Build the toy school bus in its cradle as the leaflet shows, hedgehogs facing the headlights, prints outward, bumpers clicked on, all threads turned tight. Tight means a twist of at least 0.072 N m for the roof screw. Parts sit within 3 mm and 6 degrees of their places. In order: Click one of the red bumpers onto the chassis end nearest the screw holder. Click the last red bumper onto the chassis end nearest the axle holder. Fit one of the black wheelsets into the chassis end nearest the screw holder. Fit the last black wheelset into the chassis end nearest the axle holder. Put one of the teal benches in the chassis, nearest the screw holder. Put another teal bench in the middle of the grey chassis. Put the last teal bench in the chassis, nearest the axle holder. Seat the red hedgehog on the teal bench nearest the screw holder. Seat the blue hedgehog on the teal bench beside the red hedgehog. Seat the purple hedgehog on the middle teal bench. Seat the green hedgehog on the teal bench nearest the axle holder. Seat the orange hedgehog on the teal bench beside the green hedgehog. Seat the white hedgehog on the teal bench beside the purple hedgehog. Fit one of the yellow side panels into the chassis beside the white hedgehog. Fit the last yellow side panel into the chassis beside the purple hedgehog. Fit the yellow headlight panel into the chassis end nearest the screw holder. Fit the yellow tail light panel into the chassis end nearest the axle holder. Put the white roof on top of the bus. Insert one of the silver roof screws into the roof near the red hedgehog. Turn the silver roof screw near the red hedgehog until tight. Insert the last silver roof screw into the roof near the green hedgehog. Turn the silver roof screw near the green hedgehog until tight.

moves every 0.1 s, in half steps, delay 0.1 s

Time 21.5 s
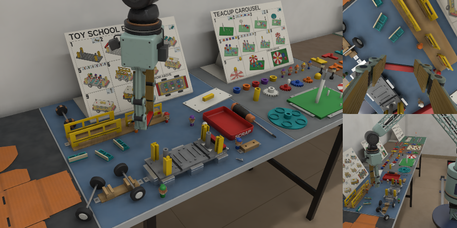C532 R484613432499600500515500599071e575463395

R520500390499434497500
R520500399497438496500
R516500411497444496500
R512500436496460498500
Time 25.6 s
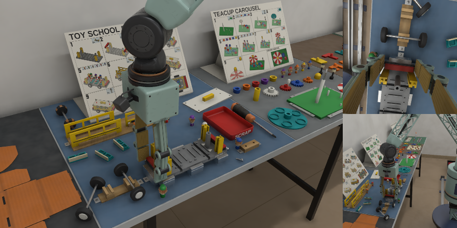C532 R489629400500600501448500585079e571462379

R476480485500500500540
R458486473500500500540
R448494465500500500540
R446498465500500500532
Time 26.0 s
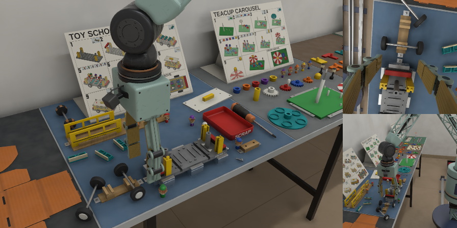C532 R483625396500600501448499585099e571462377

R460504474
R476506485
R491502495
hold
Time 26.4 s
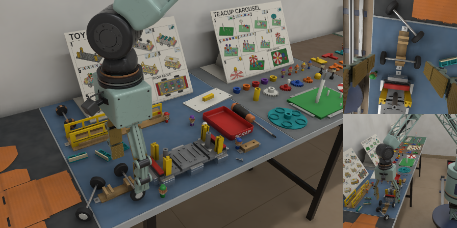C532 R476625391501600501448500585124e565466374

hold
hold
R499510502
R499520502
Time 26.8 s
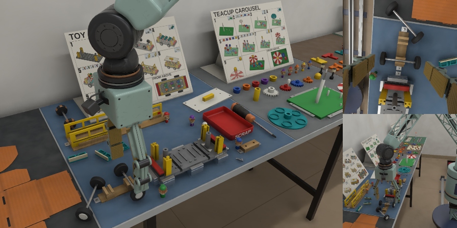C532 R476626391500600501448499585124e566466374

R499532502
R500536500
R500534500
R500522500
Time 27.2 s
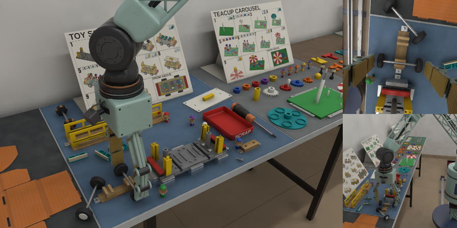C532 R475632391500600500448500585124e563469374

R500510500
hold
hold
R501500498500500500477
hold
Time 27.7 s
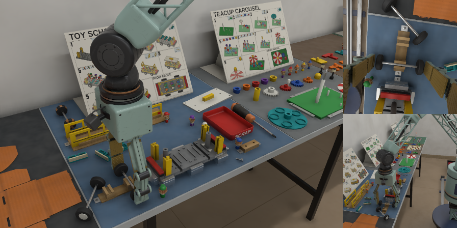C532 R475634391500600500448500585124e562471375

R500500500
hold
hold
hold
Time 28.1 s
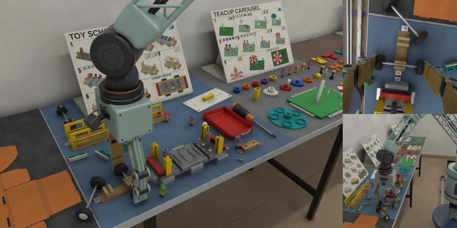C532 R475634391500600500448500585110e562471375

hold
hold
R500488500
R502472501
R505444503
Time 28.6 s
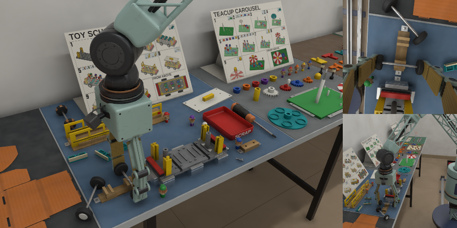C532 R475633391500600500448500585110e562470374

R512422507
R533412520
R556424535
R578452549
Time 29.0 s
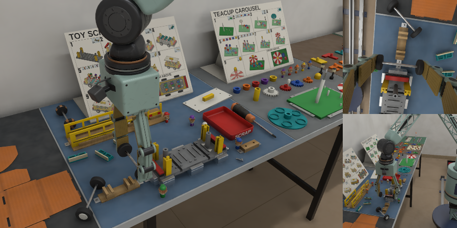C532 R480617394499600501448499585110e570462374

R590476557
R595494560
R597498561
R597500561
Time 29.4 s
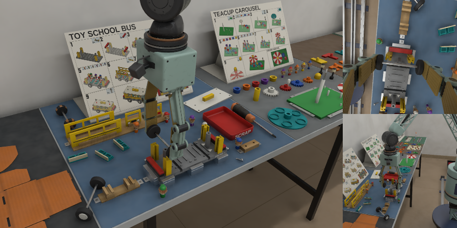C532 R499612406498600500448499585110e584451380

R595502560
R589504554
R577510548
R548518530
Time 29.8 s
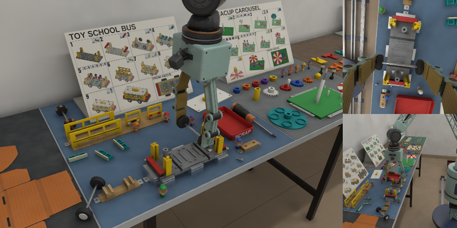C532 R519613418498600500448499585110e596445386

R520524513
R504518502
hold
R500500500
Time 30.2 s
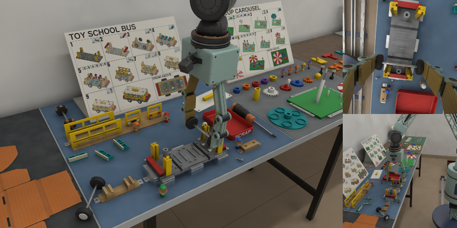C532 R523616420500600500448500585110e597445388

hold
hold
hold
R500510500
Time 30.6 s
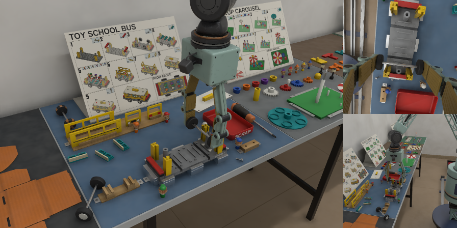C532 R523616420500600500448500585110e596445388

R500522500
R497540501
R499552502
R500558500
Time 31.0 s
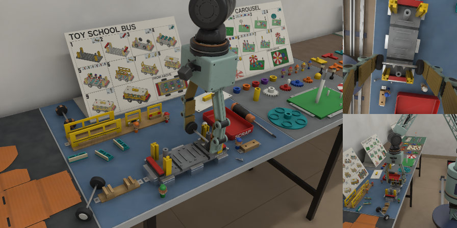C532 R523622420500600500448500585110e594447389

R500550500
R501534498
R500522500
R500514500
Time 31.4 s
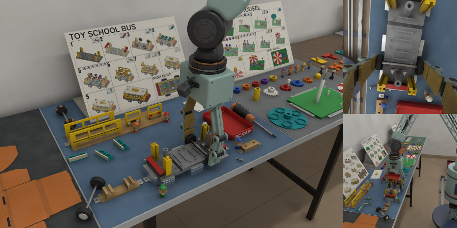C532 R523632420500600500448500585110e587452392

R500512500
R500508500
hold
hold
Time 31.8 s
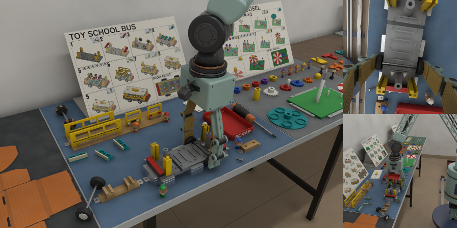C532 R523634420500600501448499585110e586453393

hold
R500502500498500499511
hold
hold
R500504500500500500500
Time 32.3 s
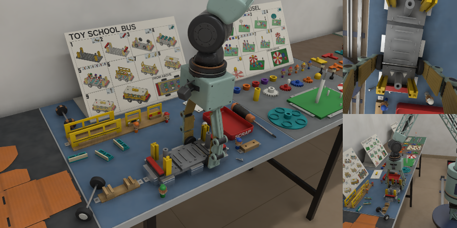C532 R523634420500600500448500585115e586453393

hold
hold
R500492500
R500480500
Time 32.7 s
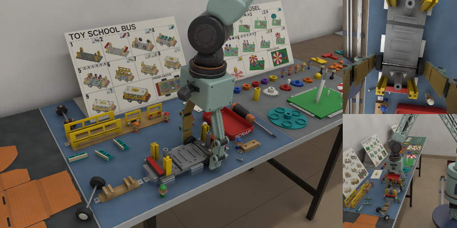C532 R523634420500600500448500585121e586454393

R487468491500504500503
R463460476500510500500
R437466462500518500500
R418482449500524500500
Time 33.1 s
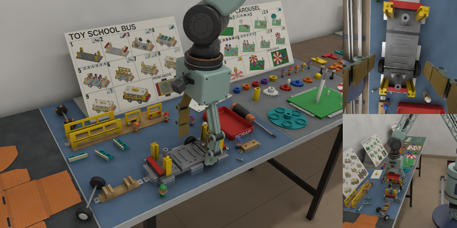C532 R518627417500600500452499588124e588451390

R407498441498526499500
R402502437500526500500
R401502438499526502500
R401502438498526504500
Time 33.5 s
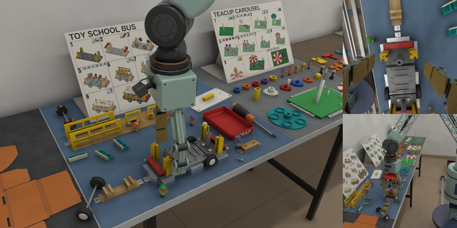C532 R498626405501600501470499595124e579456383

R403502439498526504500
R404502437498526504500
R403500439498526504500
R403502439498526504500
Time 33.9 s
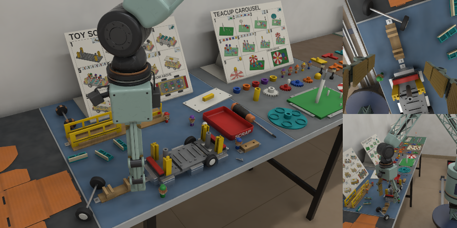C532 R478626392502600501489500599124e567465375

R407502441500524504500
R413502447500522504500
R431502459498518504500
R453502473497512505500
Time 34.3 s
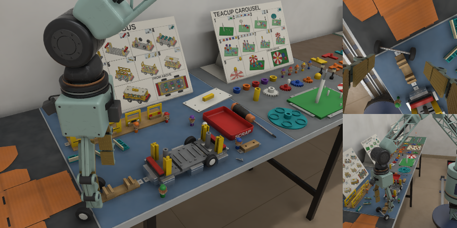C532 R459625381502600501507499600124e557475368

R476502485499506506500
R491500495
R498502499
R500500500499500502500
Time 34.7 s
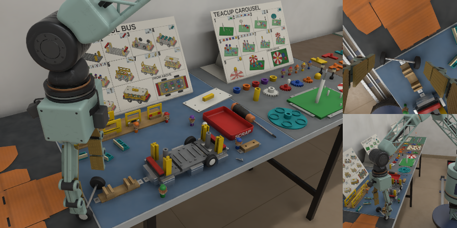C532 R454626378500600501511499599124e554478366

hold
hold
R499510502
R499522502
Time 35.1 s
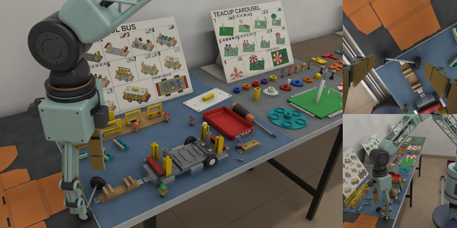C532 R454626378500600500511500599124e554478366

R500534500500502500500
R500538500
R500532500
R500524500
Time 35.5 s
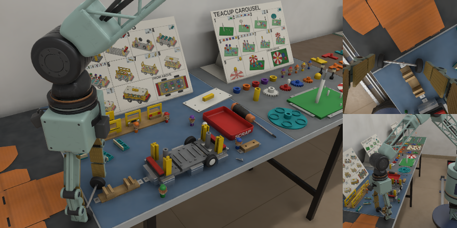C532 R454633378500600500512500599124e552481367

hold
R500504500
hold
R500500500500500500477
hold
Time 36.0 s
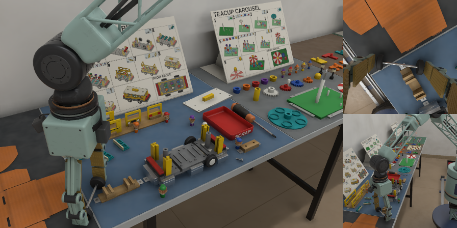C532 R454635378500600500512500599124e551482367

hold
hold
hold
hold
